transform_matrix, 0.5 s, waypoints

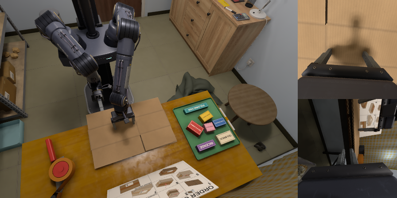R 450 -70 -7, 97 -2 -26, 26 -1 97, 14. L 603 36 28, 23 0 -97, 0 -100 0, 100. Base. Camera 973 -9 918, -47 23 -85, 34 94 7
right matrix: 0.019 0.258 0.966 0.450 1.000 -0.007 -0.018 -0.070 0.002 0.966 -0.258 -0.007; gripper: 0.014
left matrix: 0.973 0.000 0.230 0.603 0.000 -1.000 0.000 0.036 0.230 0.000 -0.973 0.028; gripper: 0.100
base: 0.000 0.000 0.000

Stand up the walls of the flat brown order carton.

right matrix: 0.018 0.259 0.966 0.451 1.000 -0.007 -0.017 -0.070 0.002 0.966 -0.259 0.009
left matrix: 0.975 -0.001 0.223 0.600 -0.001 -1.000 0.002 0.036 0.223 -0.002 -0.975 0.025
